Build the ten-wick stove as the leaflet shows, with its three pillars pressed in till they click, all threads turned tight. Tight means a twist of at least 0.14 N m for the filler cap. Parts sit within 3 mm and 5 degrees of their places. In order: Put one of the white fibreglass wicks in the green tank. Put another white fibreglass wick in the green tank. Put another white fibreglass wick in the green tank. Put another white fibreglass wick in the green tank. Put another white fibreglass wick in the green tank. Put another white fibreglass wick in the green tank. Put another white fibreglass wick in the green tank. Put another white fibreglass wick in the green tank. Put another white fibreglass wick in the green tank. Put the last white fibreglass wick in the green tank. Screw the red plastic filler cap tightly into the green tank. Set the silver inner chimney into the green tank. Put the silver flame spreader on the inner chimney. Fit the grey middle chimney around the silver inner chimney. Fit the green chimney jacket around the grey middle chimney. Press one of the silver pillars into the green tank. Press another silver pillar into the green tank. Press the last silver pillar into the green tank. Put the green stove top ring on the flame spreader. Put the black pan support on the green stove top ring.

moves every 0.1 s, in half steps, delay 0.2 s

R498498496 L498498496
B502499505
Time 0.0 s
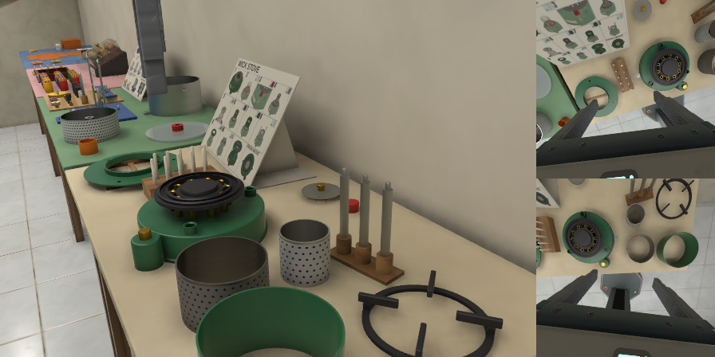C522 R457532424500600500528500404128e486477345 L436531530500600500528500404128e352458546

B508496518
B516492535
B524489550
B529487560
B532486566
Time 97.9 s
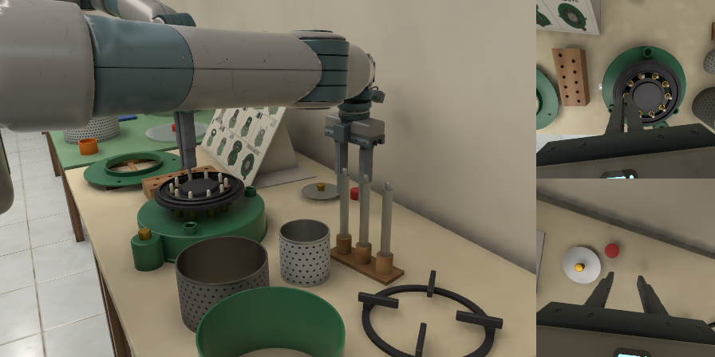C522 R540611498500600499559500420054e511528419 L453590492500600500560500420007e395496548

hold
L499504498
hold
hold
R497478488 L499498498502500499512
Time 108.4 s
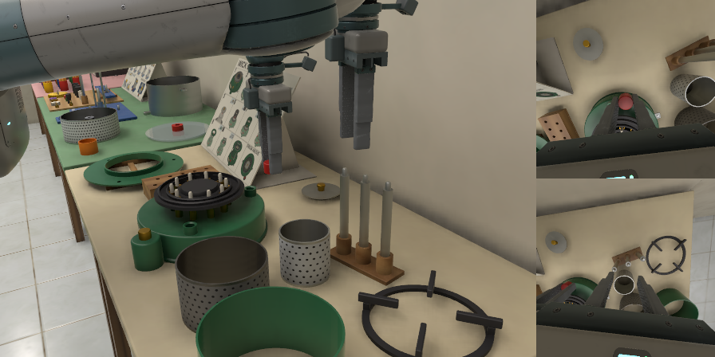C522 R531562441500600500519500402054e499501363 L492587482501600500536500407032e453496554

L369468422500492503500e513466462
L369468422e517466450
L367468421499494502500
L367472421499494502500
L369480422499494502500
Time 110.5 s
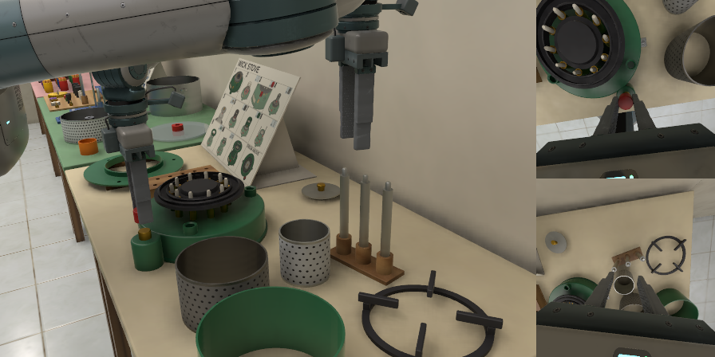C522 R531562441500600500519500402054e499501363 L438596449500600500544500410032e465496522

L497528498
L497528500
L497526500
L497522500
L497516500
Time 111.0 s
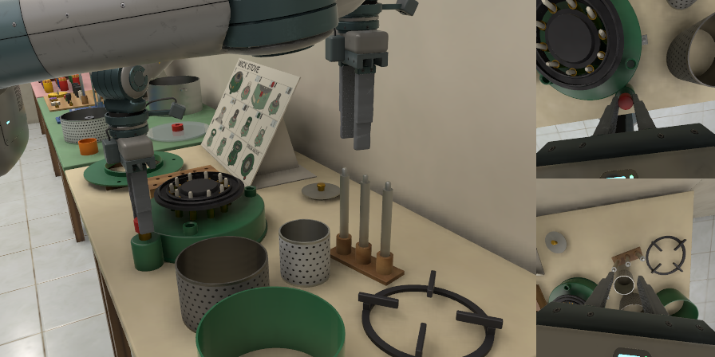C522 R531562441500600500519500402054e499501363 L438601449500600500544500410032e466501521

hold
L499502502498500499500
hold
hold
hold
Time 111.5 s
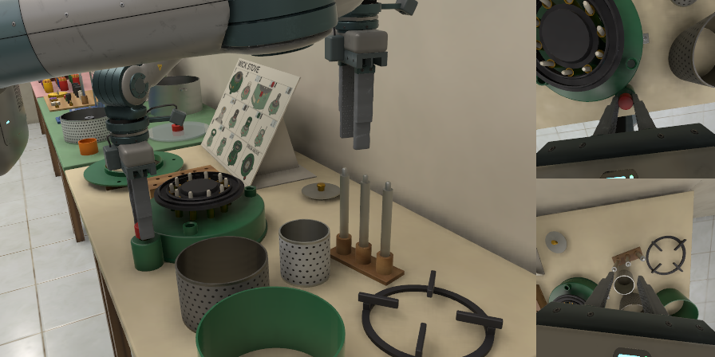C522 R531562441500600500519500402054e499501363 L438603449500600500544500410032e466502521

L499502502500516500500
L499502502500536500500
L499502502500564500500
L499502502498590499500e498478496
L499502502498612499500
L497502500498628499500
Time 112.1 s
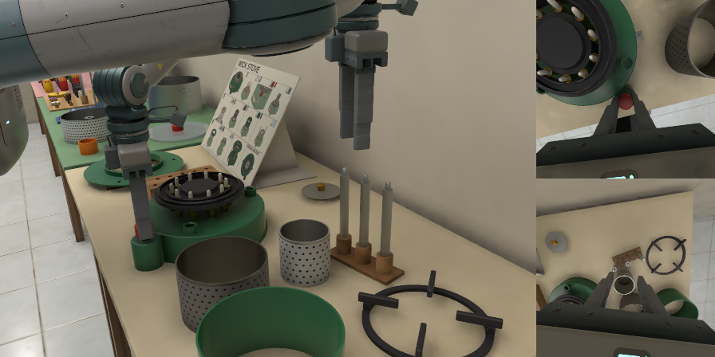C522 R531562441500600500519500402054e499501363 L438603449500600500523500403032e466501520

L499502502500636500500
L499502502500640500500
L499502502498640499500e497470488
L499502502498640499500
L499502502498640499500
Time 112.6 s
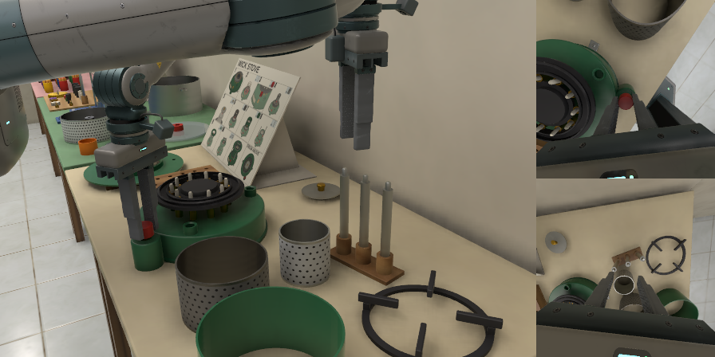C522 R531562441500600500519500402054e499501363 L438603449500600500440500420032e466495517

L499502502500642500500
L499502502500642500500
L499502502500642500500
L499502502498642499500e493470482
L499502502498642499500
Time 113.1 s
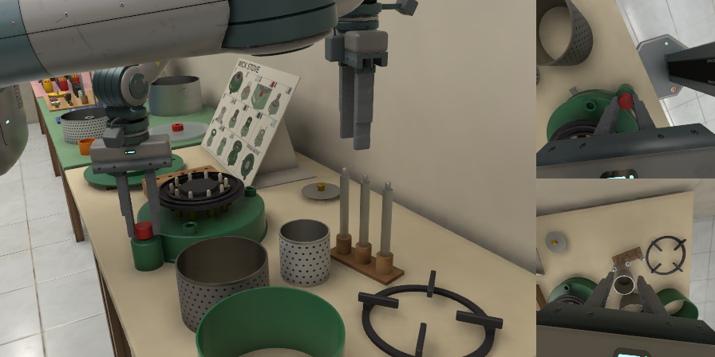C522 R531562441500600500519500402054e499501363 L438603449500600500400500504032e465489514

L499502502500640500500
L499502502500640500500
L499502502498640499500
L499502502498642499500e493472480
L499502502500642497500
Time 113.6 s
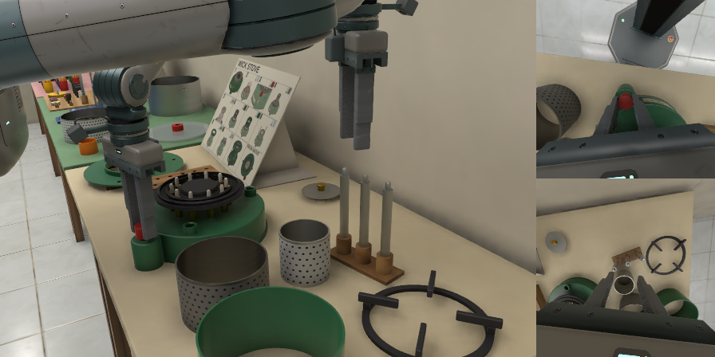C522 R531562441500600500519500402054e499501363 L438603449499600500447500585032e464483509

L499502502498642499500
L500502500498642499500e500500503
L500502500498642499500e502508507
L500502500498642499500
L500502500498640499500e500498500
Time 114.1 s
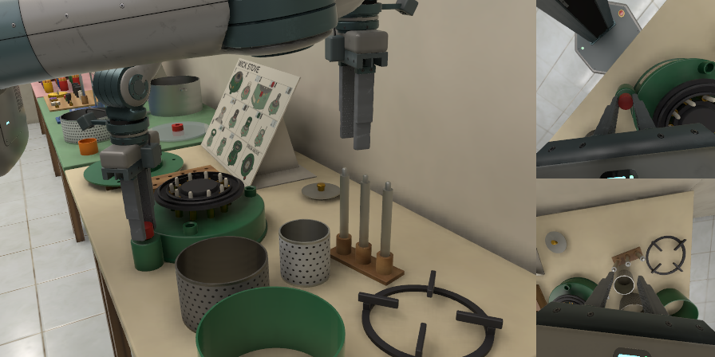C522 R531562441500600500519500402054e499501363 L438603449499600500540500592032e463479506

L500502500498638499500e503512512
L500502500498634499500
L500502500498620499500
L500502500498600499500
L498502499498574499500
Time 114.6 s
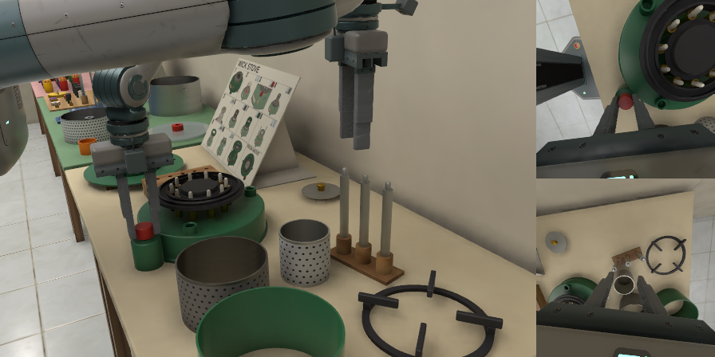C522 R531562441500600500519500402054e499501363 L438603449500600500598500521032e463479506

L498502499498552499500
hold
hold
L497502500500506500500
hold
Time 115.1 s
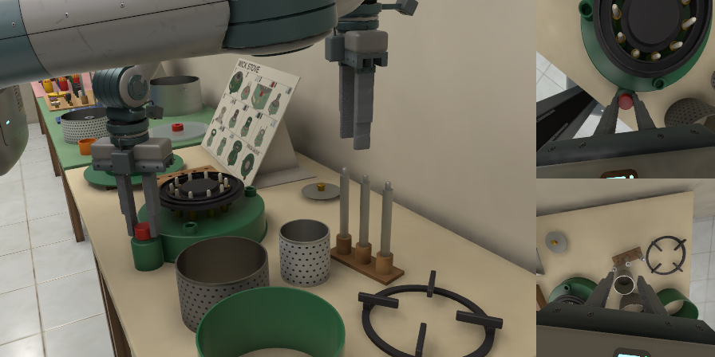C522 R531562441500600500519500402054e499501363 L438604449500600500598500479032e462477504

hold
hold
hold
L498502499497500500511
hold
L499500502500500500500
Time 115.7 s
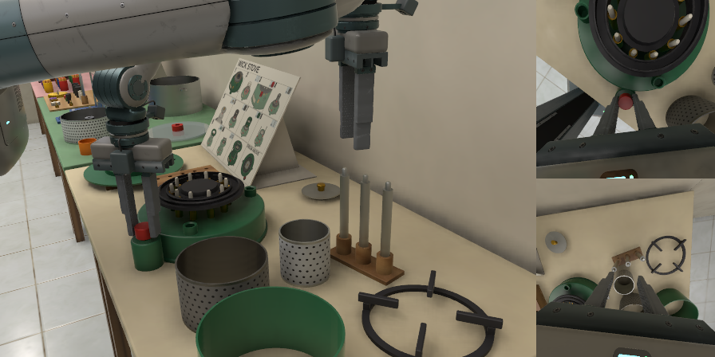C522 R531562441500600500519500402054e499501363 L438604449500600500597500477037e462477504

hold
L498498503500492500500
L497498500500474500500
L497498500500448500500
L497498500500418500500
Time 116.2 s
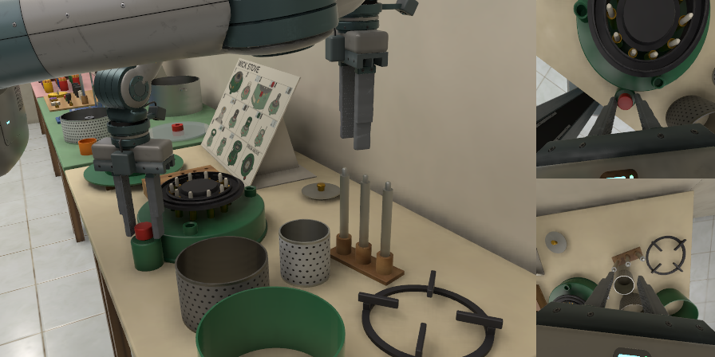C522 R531562441500600500519500402054e499501363 L438604449500600500598500479043e463477505

L496498502500392500500
L496498502500374500500
L496498502500362500500
L499500502500356500500
L499500502500354500500
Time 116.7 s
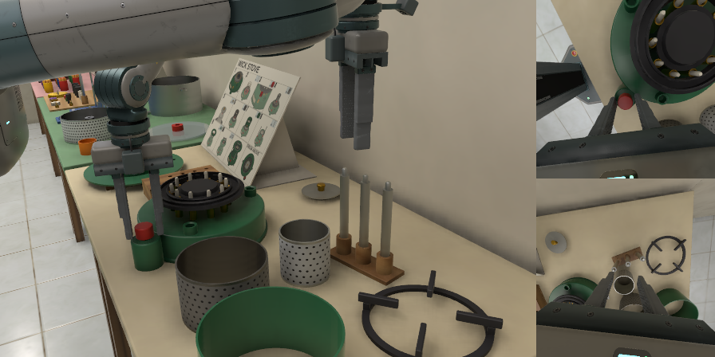C522 R531562441500600500519500402054e499501363 L438604449499600500594501533043e464481508

L499500502500354500500
L497498500500354500500
L497498500500354500500e505532524
L497498500500354500500
L497498500500354500500
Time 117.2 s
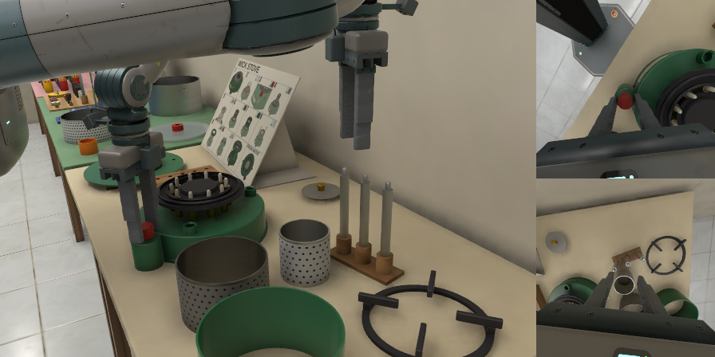C522 R531562441500600500519500402054e499501363 L438604449500600499513501599043e465489514

L497500500500354500500
L499498502502354501500e502532521
L498500503502354501500
L496498502500354500500
L497498500500354500500
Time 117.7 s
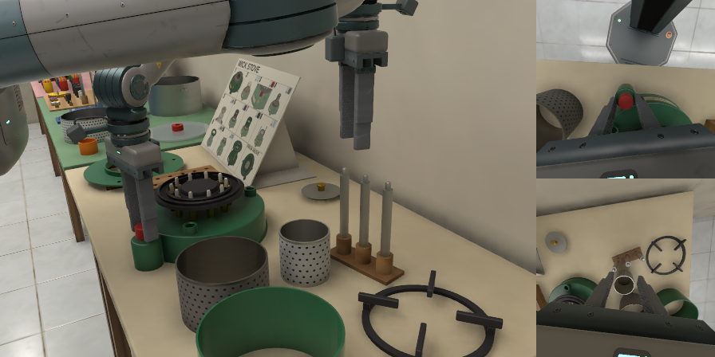C522 R531562441500600500519500402054e499501363 L438604449500600500423500564043e466496518

L497498500500354500500
L499500502500354500500e501532518
L497500500500354500500
L496500502500354500500
L496500502500354500500
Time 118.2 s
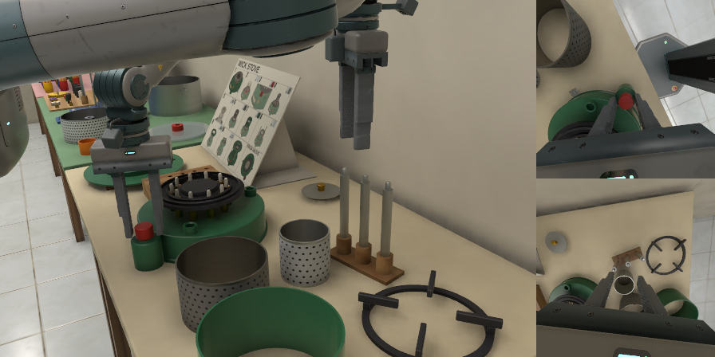C522 R531562441500600500519500402054e499501363 L438604449500600500405500468043e466502521

L499498502500354500500e499534522
L499498502500354500500
L499498502500354500500
L497498500499354502500
L496498502499366502500e495534516
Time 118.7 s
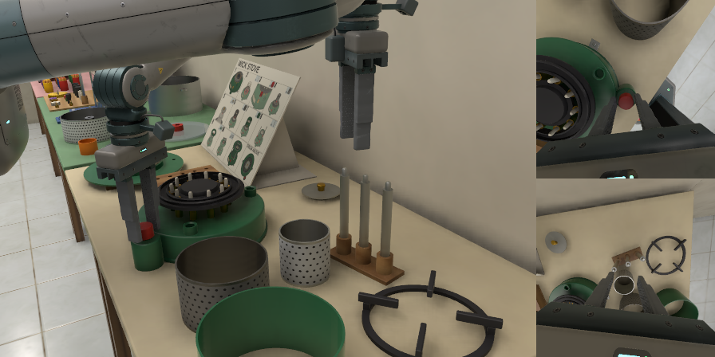C522 R531562441500600500519500402054e499501363 L438604449500600500467500406043e466508523

L497498500500382500500
L497498500500408500500
L497498500500434500500
L499500502500458500500
hold
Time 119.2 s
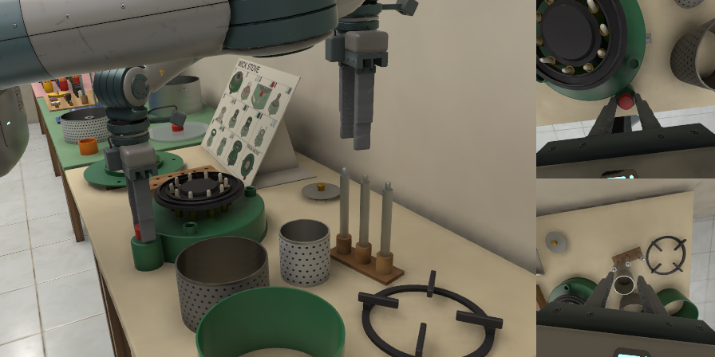C522 R531562441500600500519500402054e499501363 L438603449500600500556500417043e466515526

hold
L497498500
L497498500500498500481
hold
hold
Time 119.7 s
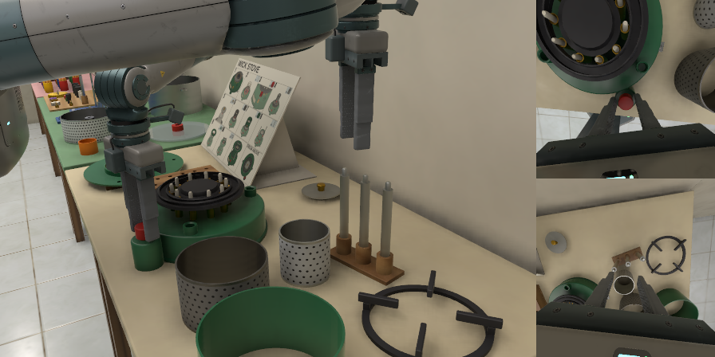C522 R531562441500600500519500402054e499501363 L438604449500600500567500426043e466516526

hold
L496498502500510500500
L496498502500526500500
L496498502498554499500
L496500502498584499500
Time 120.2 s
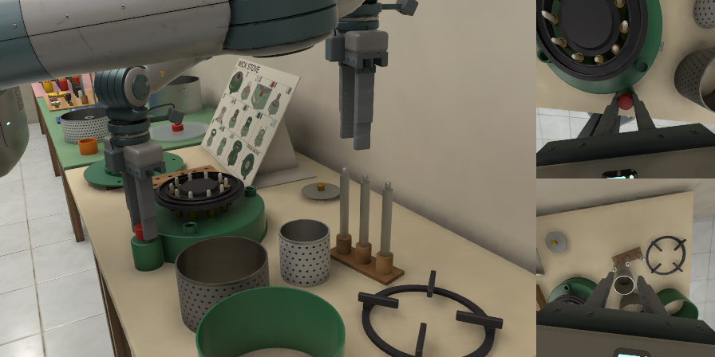C522 R531562441500600500519500402054e499501363 L438604449499600500564500423032e466516526

L496500502498610499500
L496500502498630499500e500466493
L496500502498640499500
L496500502498646499500
L496500502498648499500
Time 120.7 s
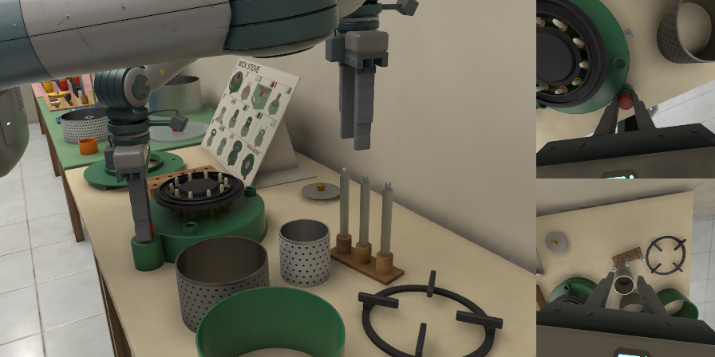C522 R531562441500600500519500402054e499501363 L438604449500600500497500400032e466511524

L496500502498650499500e500460490
L496500502500650500500
L498500503500650500500
L498500503500648500500
L498500503500648500500
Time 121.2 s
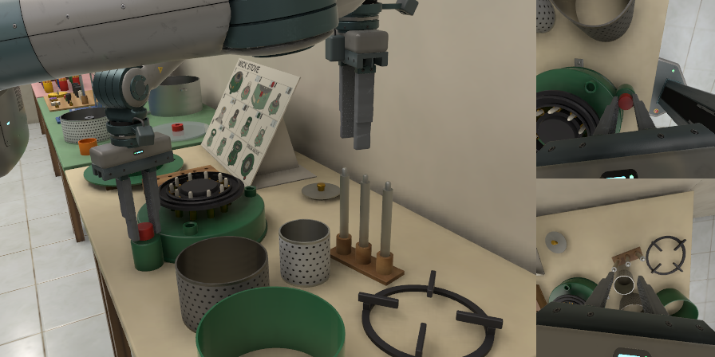C522 R531562441500600500519500402054e499501363 L438604449500600500413500451032e467503521

L498500503500648500500e498464489
L498500503500650500500
L498500503500650500500
L499500504500650500500
L499500504500648500500e496464482
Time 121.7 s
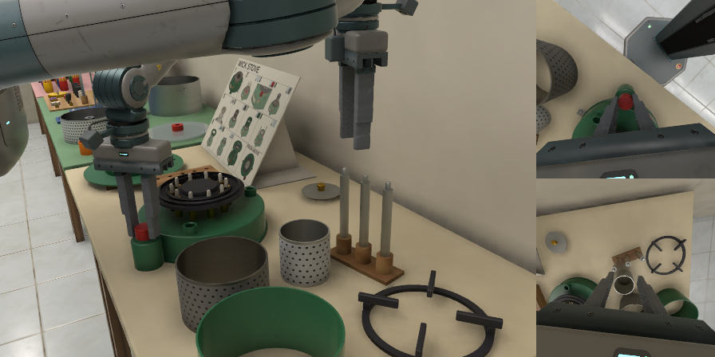C522 R531562441500600500519500402054e499501363 L438604449500600500413500549032e466496518

L499500504500648500500
L499500504498648499500
L500500503500648497500
L500500503500650497500
L500500503500650497500
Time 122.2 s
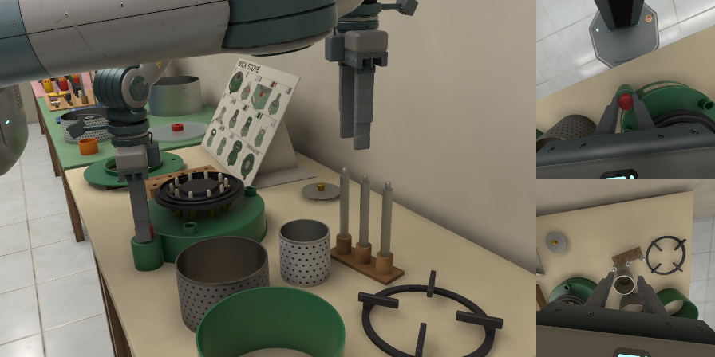C522 R531562441500600500519500402054e499501363 L438604449499600499496501600032e465489514

L499500502498650499500
L499500502498648499500e490464473
L499502502498648499500
L499502502498646499500
L499502502498636499500
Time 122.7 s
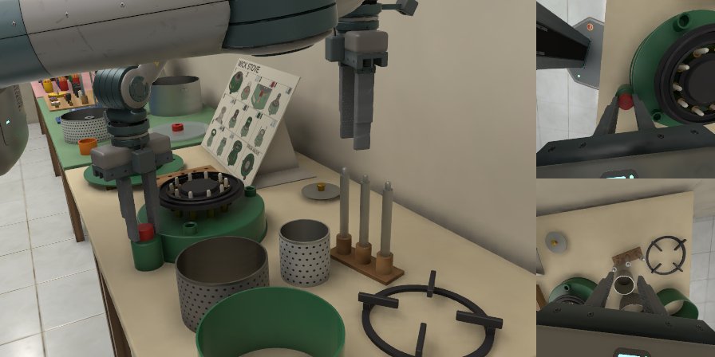C522 R531562441500600500519500402054e499501363 L438604449499600500584501554032e464482508

L499500502498620499500
L497500500500596500500
L497500500500568500500
L497500500500544500500
hold
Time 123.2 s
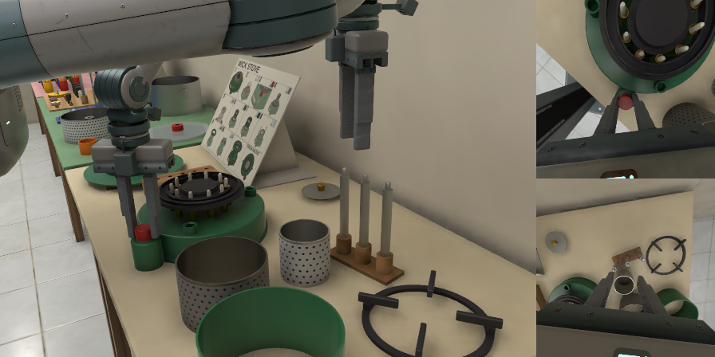C522 R531562441500600500519500402054e499501363 L438604449499600500598501479032e463477504

hold
hold
hold
hold
L497500500500500500512
hold
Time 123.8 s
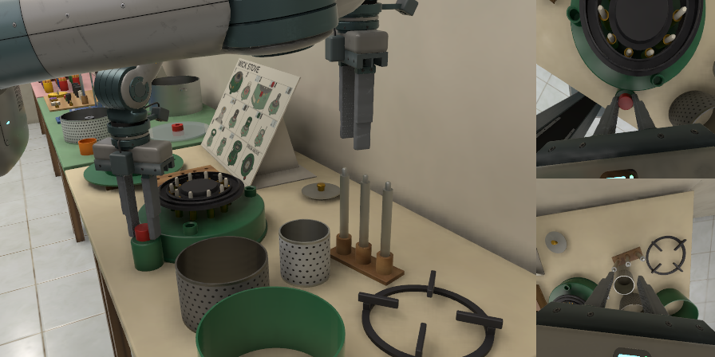C522 R531562441500600500519500402054e499501363 L438604449499600500595501470032e462477503

hold
hold
L499500502498490499500
L499500502498474499500
L497498500500446500500
L497498500500416500500
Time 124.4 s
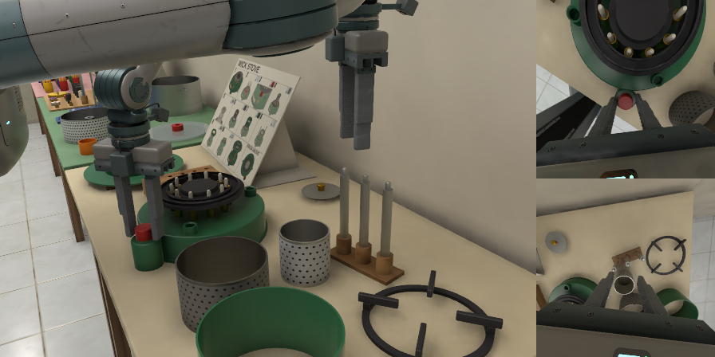C522 R531562441500600500519500402054e499501363 L438605449499600500596500472044e463477504

L497498500500390500500
L498498503500370500500
L498498503500360500500
L498498503500354500500e508530530
L497498500500362500500
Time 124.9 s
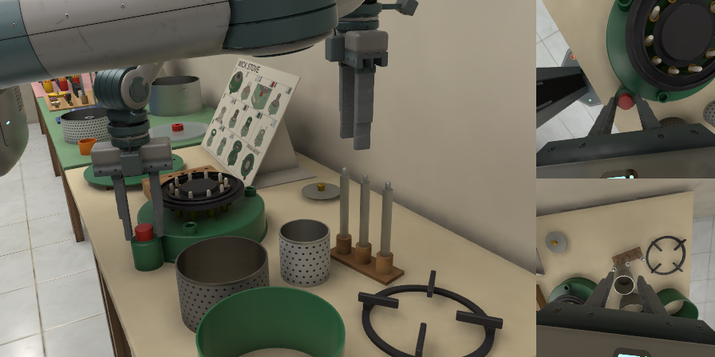C522 R531562441500600500519500402054e499501363 L438604449500600499593501536044e464482509

L499498502500378500500
L497500500500404500500
L499500502500432500500
L497500500500458500500
L497498500500478500500
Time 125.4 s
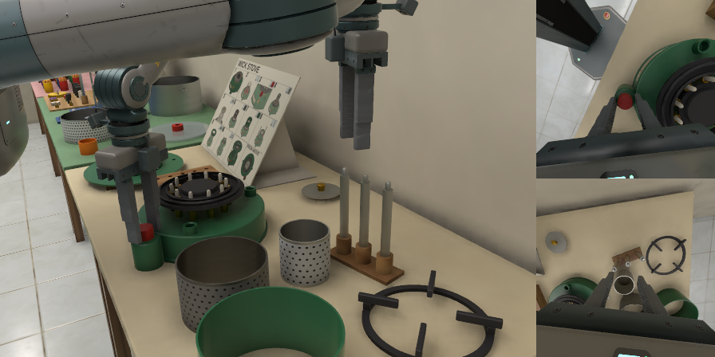C522 R531562441500600500519500402054e499501363 L438604449500600499539501592044e465487512

hold
hold
L499498502500500500481
hold
hold
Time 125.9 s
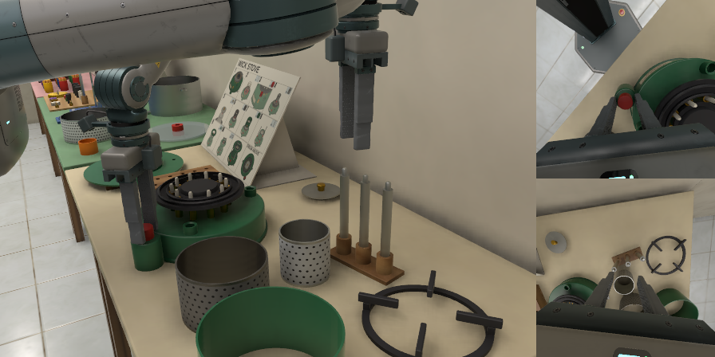C522 R531562441500600500519500402054e499501363 L438604449500600499521501598044e465488513

L498500503
L498500503500508500500
L498500503500524500492
L498500503500550500500
L498500503500578500500
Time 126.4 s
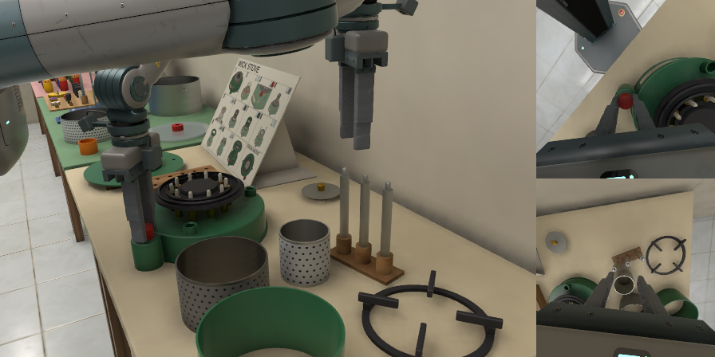C522 R531562441500600500519500402054e499501363 L438604449499600499525501597032e465488513

L498502503501604498500e496474482
L498502503500624497500
L498502503498630499500
L498502503500626500500
L498502503500612500500
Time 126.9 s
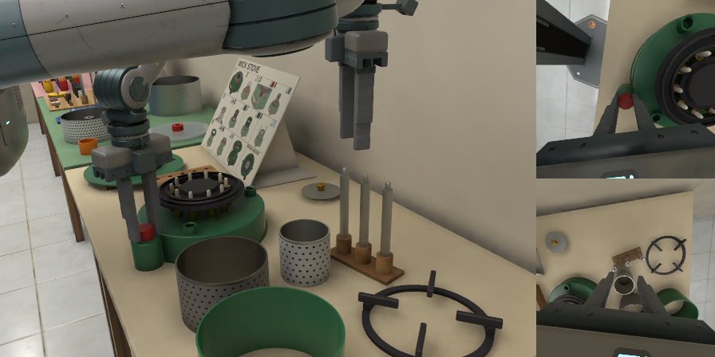C522 R531562441500600500519500402054e499501363 L438604449500600499580501560032e464483509

L498502503501600498500
L498502503501588498500
L498502503500582500500
L498502503500570500500
L498502503500556500500
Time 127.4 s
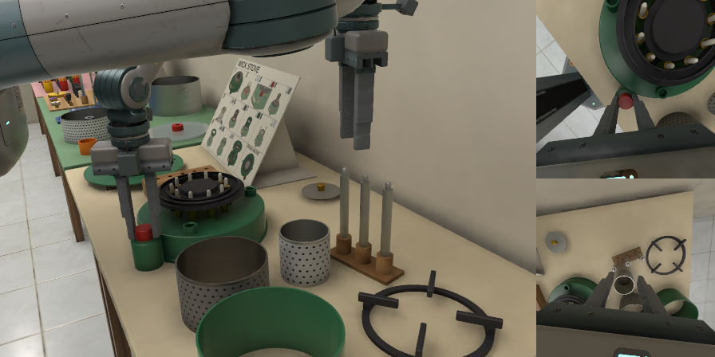C522 R531562441500600500519500402054e499501363 L438604449499600500600501496032e463479505

L499502502498540499500
hold
hold
L499502502500508500500
hold
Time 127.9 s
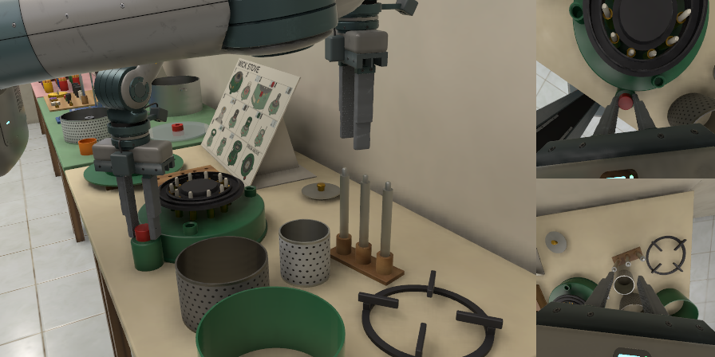C522 R531562441500600500519500402054e499501363 L438604449499600499596500472032e463478505

hold
L499500502501504498512
hold
hold
hold
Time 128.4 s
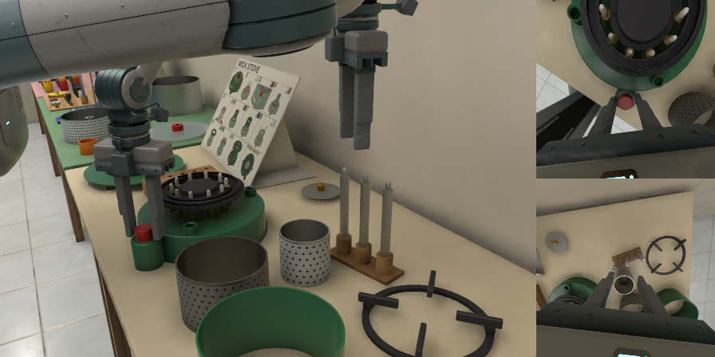C522 R531562441500600500519500402054e499501363 L438605449500600500596500471044e463477504

L496496502e498492499
L496478502
L498452503500498500500
L504420505500486500500
L511398513500470500500
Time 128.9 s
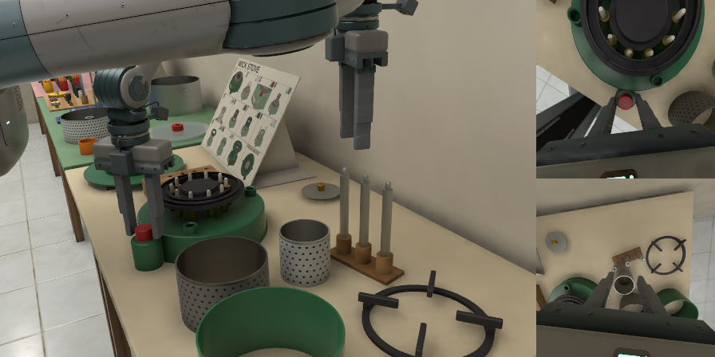C522 R531562441500600500519500402054e499501363 L438603449500600500595500470044e462476503

L526402526500444500500
R494500501 L541424539500420500500e461440578
R484514498500498500500 L555456550499400502500e469462574
R469532495500494500500 L563480556499388502500e476478567
R447558488500492500500 L568494559500380500500e481488560
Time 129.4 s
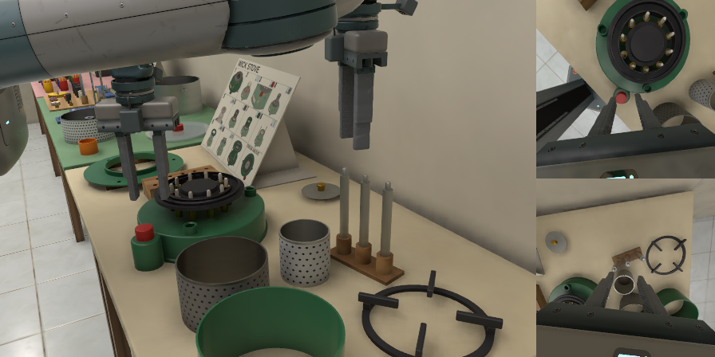C522 R530562441500600500519500402054e499501362 L444586454500600500600500509044e454460516

R426578483500490500500 L570498561500378500500e484494553
R413596481500490500500 L570500561500376500500e484494545
R413606481500490500540 L570500563501378498500e486500547
R426608486500492500540 L570502563503378500500e494518560
R445600490499496502540 L570502563500378500500e497538575
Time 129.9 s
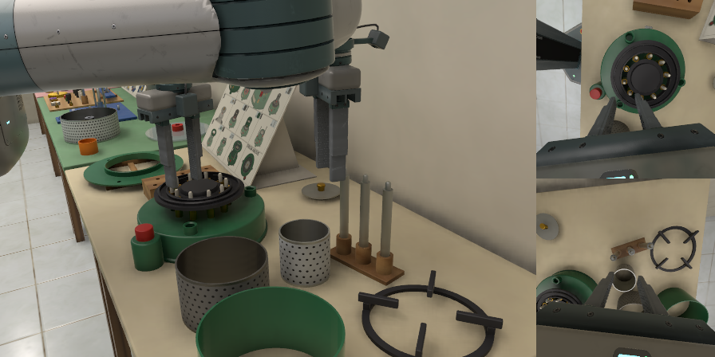C522 R517578438500600500525500403071e497509355 L458585466499600499559501581044e450458526

R466580495 L570502563500376500500e499544576
R481556499 L570504563500376500500e500554579
R490532500 L568502562503376500500e499556573
R493516500 L568502562503376500500e497554569
L568502562503376500500e496548556
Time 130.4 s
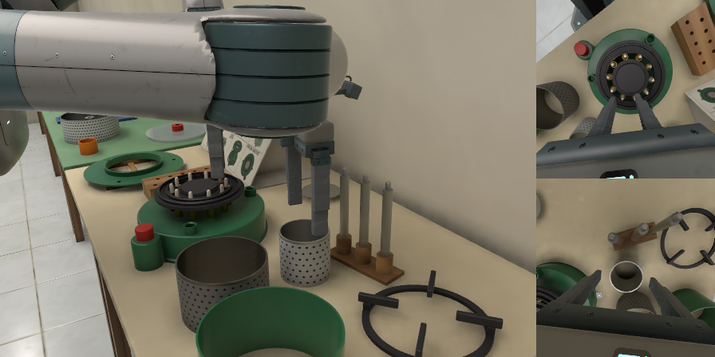C522 R511594437500600500527500404111e497517353 L473586478499600499477501597044e449466541

R497500500 L570502563501376498500e495546551
L568502562500378500500
L568502562501378498500e498544540
L568502562500376500500
L570502561501376498500
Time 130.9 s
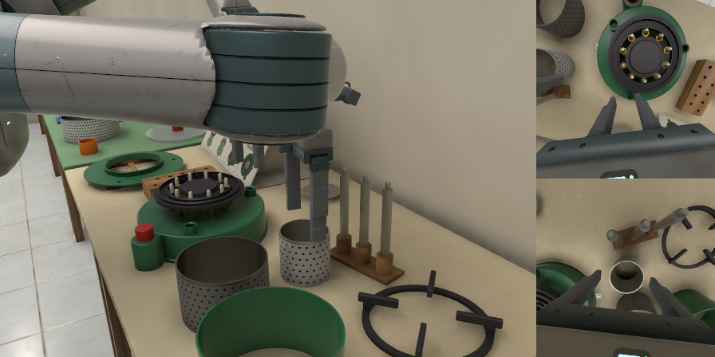C522 R510595437500600500527500404111e497518353 L488586491499600499411500546044e448474552

L571502562501376498500e502538521
L570500561501378498500e504534515
L570500561500376500500e505536514
L570500561500376500500e507538510
L570502563500376500500
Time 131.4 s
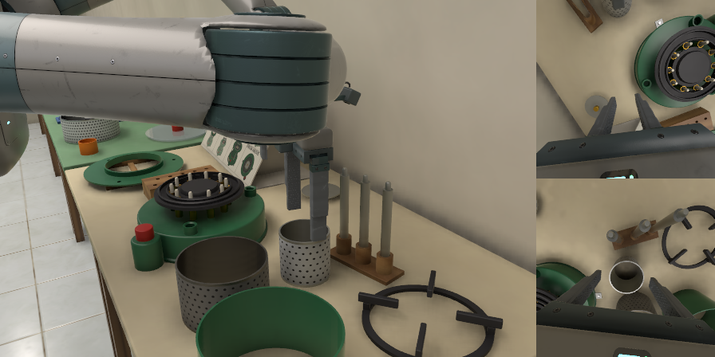C522 R510595437500600500527500404111e497518353 L502587503500600500407500463044e448480556

L568502562501378498500
L570508561501382498500e516540495
L570516561501392498500e518546493
L565542557500414500500e527566487
L560566554500440500500
